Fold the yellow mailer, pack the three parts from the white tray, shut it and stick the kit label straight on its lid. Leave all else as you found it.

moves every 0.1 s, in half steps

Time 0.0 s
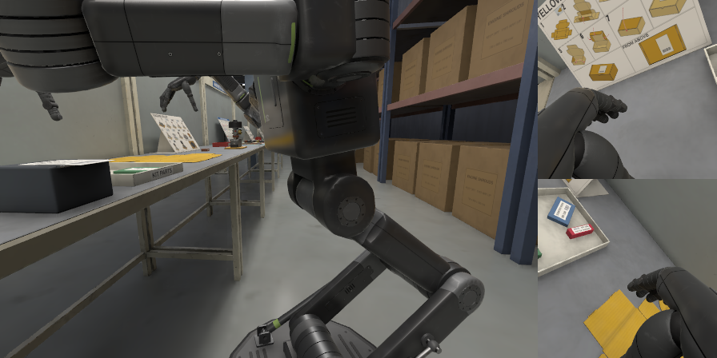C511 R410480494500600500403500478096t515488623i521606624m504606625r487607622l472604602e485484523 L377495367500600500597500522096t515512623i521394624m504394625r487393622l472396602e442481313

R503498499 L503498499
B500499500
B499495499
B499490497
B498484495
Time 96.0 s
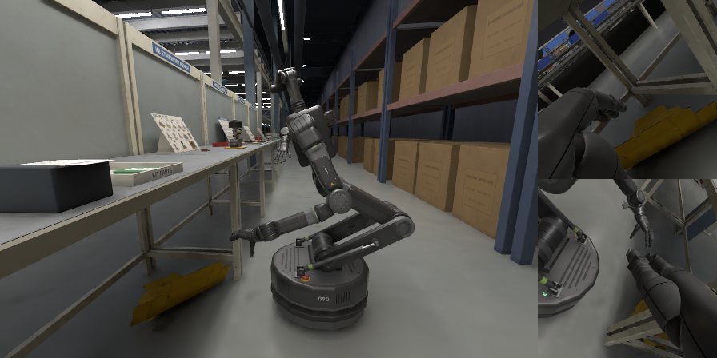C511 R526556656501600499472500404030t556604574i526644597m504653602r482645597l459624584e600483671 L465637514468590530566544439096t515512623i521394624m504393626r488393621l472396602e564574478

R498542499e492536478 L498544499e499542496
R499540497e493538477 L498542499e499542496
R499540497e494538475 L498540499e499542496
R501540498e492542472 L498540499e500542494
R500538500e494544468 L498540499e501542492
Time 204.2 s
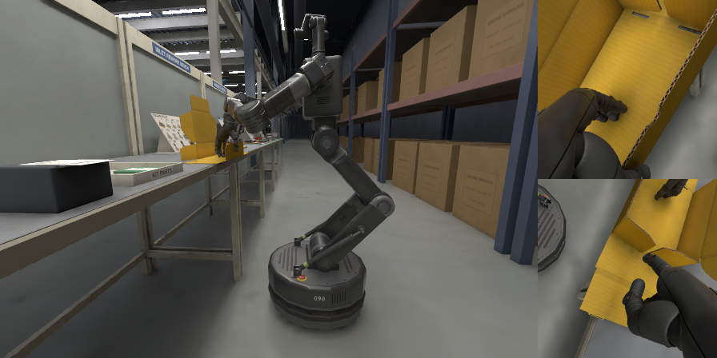C511 R456507636513592536470538413000t531583587i527644596m505540564r490537559l477537554e518466680 L450527553528594481578466447072t518485622i521396625m504399624r487392621l472395601e483491477

Lt499509501m500499500
Lt499507500m500499500
Lt500503500
Lt500496499
Lt500490499
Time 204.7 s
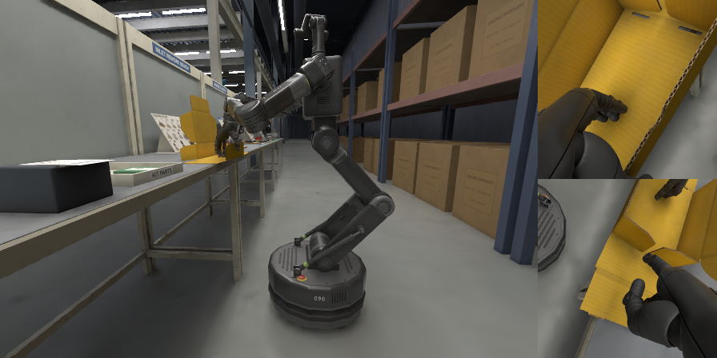C511 R456507636513592536470538413000t531583587i527644596m505540564r490537559l477537554e518466680 L450527553528594481578466447081t518493623i521396625m504399624r487392621l472395601e483491478

Lt500492500i500499500
Lt500492499
Lt501494499
hold
hold
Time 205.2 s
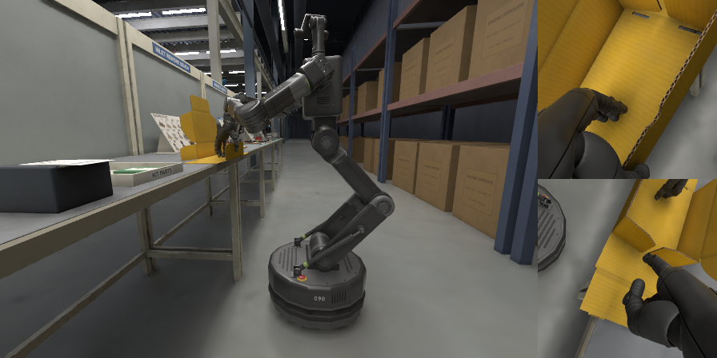C511 R456507636513592536470538413000t531583587i527644596m505540564r490537559l477537554e518466680 L450527553528594481578466447069t518482622i521396625m504400624r487392621l472395601e482491478

hold
hold
Re499522491
Re497542484
R499500497e496550480
Re495550477
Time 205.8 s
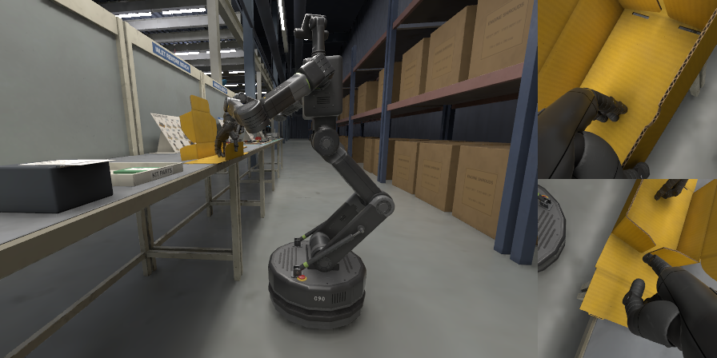C511 R456507636513592536470538413000t531583587i526644596m505540564r490537559l477537554e518472677 L450527553528594481578466447069t519482622i521397625m504400624r487392621l472395601e483491478

Re494550473
Re494550468
R499498497e492550466
Re491548463
R508504503497502501500e506544475
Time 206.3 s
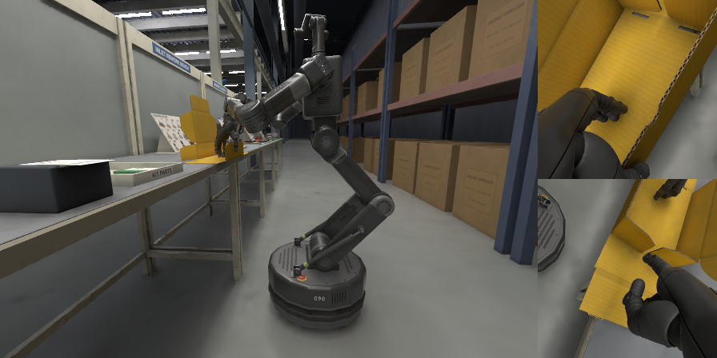C511 R456507636513593536470538412000t531583587i526644596m505540564r490537559l477537554e516485669 L450527553528594481578466447069t519482622i521396625m504400624r487392621l472395601e483491478

R533520513487508508500e557528519
R559534526477514513500e607520553
R573540533472518516500
R574540531470518515500 Lt499506501
R573542529468518514500e644518525 Lt498511502
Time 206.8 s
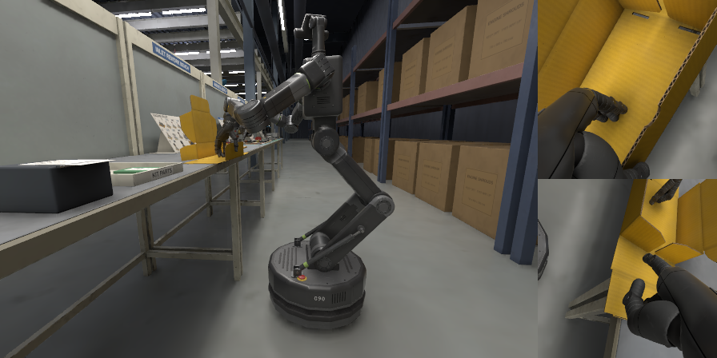C511 R467514640506598519458520411000t531583587i526644596m505540564r490537559l477537554e542491678 L450527553528594481578466447069t519482622i521397625m504400624r487392621l472395601e483491478

R571542528470516515500e643512514 Lt498513502
R571542528470516513500e641500507 Lt498513501
R565544526472516514500 Lt498507501
R550554521472516516500 Lt499497500
R535568514471514518500 Lt500489500
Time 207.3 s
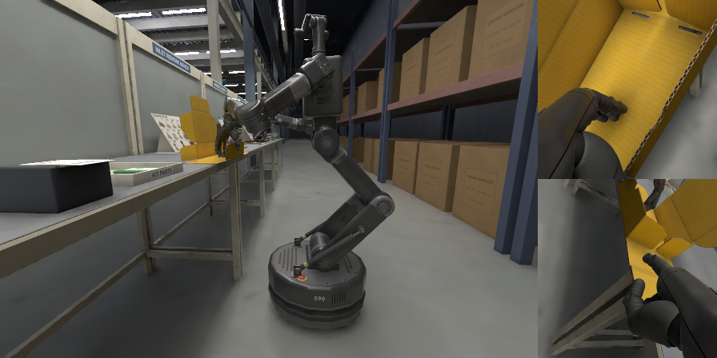C511 R484525647493599492445489417000t531583587i526644596m505540564r490537559l477537554e575495677 L450527553528594481578466448086t516499624i520396625m504399624r487392621l472395601e483491478

R521582505473514518500
R509588499472512520500
R501590496474510521500
R495584496477508520500
R486578491480506516500
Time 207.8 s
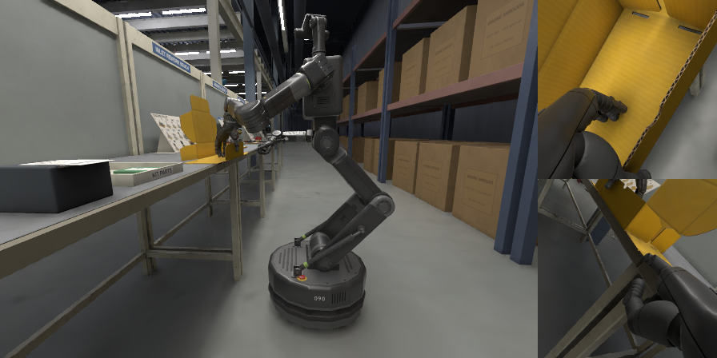C511 R488548647472590467441457432000t531583587i526644596m505540564r490537559l477537554e585509659 L450527553528594481578466448076t517489624i521396625m504399624r487392621l472395601e483491478

R474564489485502512500
R459538490
R448512493499500502500
R442498495500500500500
R449494495
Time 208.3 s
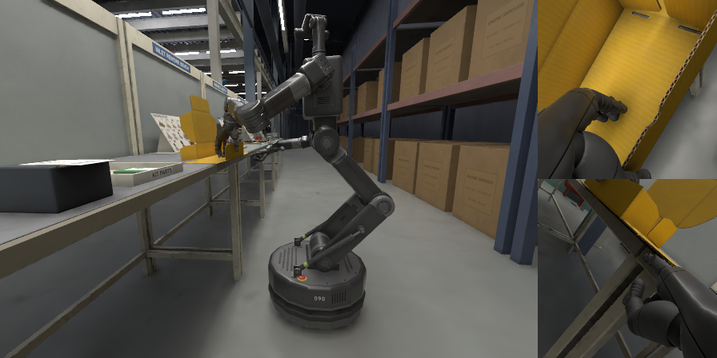C511 R477557645466586461444448436000t531583587i526644596m505540564r490537559l477537554e575515654 L450527553528594481578466448076t517488624i521396625m504399624r487392621l472395601e483491478

R467480497
R486466497
R494452498502496501500
R491446497500488500500i500499500
R480440496500482500500i501499500
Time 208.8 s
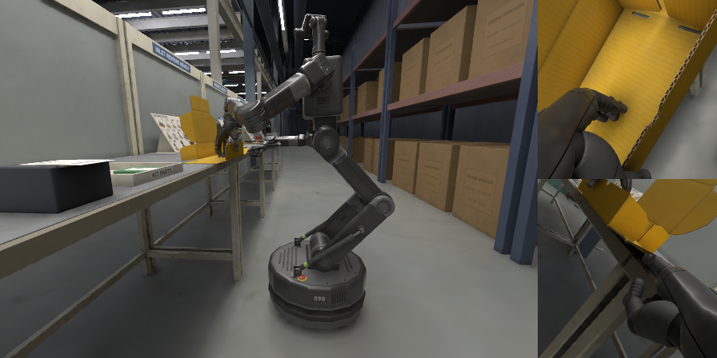C511 R473548645468586460446449433000t531583587i527643597m505540564r490537559l477537554e571514658 L450527553528594481578466448076t517488624i521396625m504399624r487392621l472395601e483491478

R469436492497476501500
R454432487497470501500i500502498
R444434479496468501500i499503497
R436438472493466502500i498502499
R432444464491468503500i497501499
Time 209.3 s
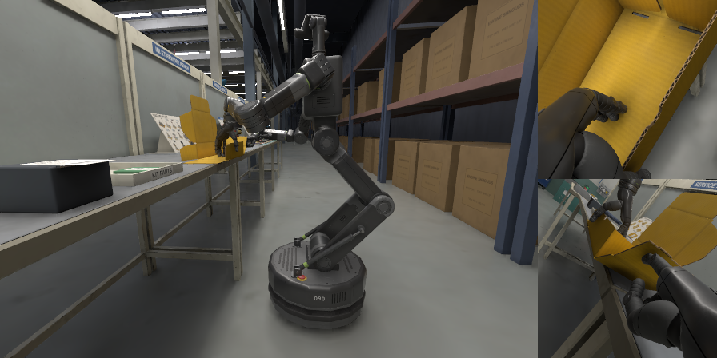C511 R462532640478584451466446423000t531583587i527643597m505540564r490537559l477537554e550509664 L450527553528594481578466448076t517488624i521396625m504399624r487392621l472395601e483491478

R432448456492468504500i497501499
R437456449493472502500i498502497
R448466442494478500500i500504496
R458474437496486501500i502503497
R465478435496490501500i504502498
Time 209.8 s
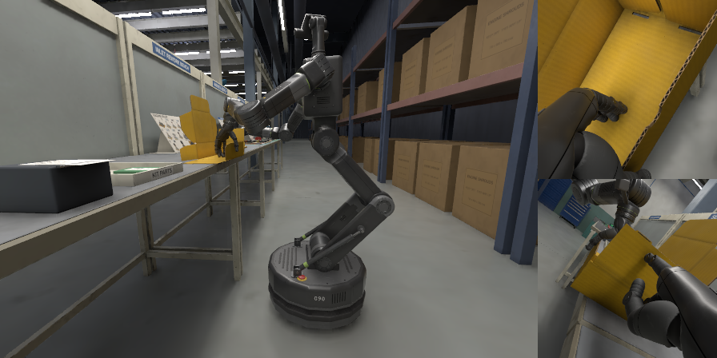C511 R448521627489580441485440421000t531583587i526646595m505540564r490537559l477537554e527504659 L450527553528594481578466447075t517488624i521396625m504400624r487392621l472395601e483491478

R469480441496494501500i505499501
R481486462497496501500i504501498
R492494485i502503495
Ri498504494
Ri494502497
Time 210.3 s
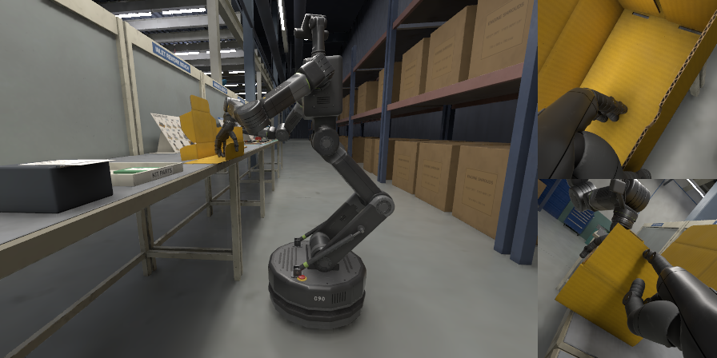C511 R444518619490579439488439422000t531583587i530647591m505540564r490537559l477537554e522504655 L450527553528594481578466447075t517488624i521396625m504400624r487392621l472395601e483491478

Ri494497503
Rt500499502i495494507m500500501
Rt499484520i496487514m500499514r500498506l500499502
Rt494452537i497475523m500513543r500500531l501494516
Rt488422535i497466526m499547557r498525557l499509543
